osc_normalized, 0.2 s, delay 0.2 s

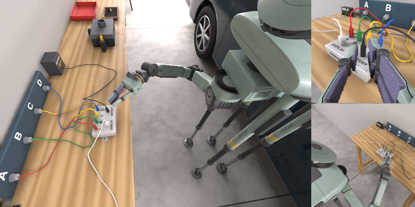R 708 -67 953, 76 63 -18, 64 -77 1, 18. Base. Camera 602 373 1532, -12 -57 -81, -99 14 4

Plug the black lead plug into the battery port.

[-0.122, -0.108, 0.158, -0.001, -0.001, -0.004, 0.04, 0.000, 0.000, 0.000]
